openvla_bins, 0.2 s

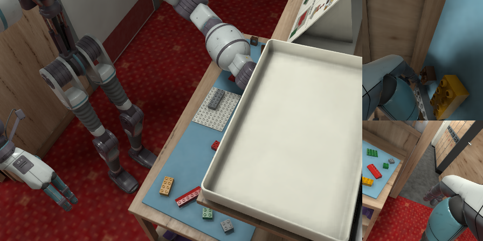R -360 193 968, 13 58 80, 78 44 -44, 119, tips 21 -14 152, 30 130 154, 6 130 155. L 423 -130 1360, 36 -13 92, -91 -26 32, 75, tips 21 7 154, 21 -123 155, 9 -54 93. Base. Camera 1096, -12 -58 -80

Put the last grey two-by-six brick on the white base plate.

128 128 128 128 128 128 255 128 128 128 128 128 128 128 128 128 128 128 128 128 128 128 158 128 127 128 128 130 128 128 128 128 128 128 128
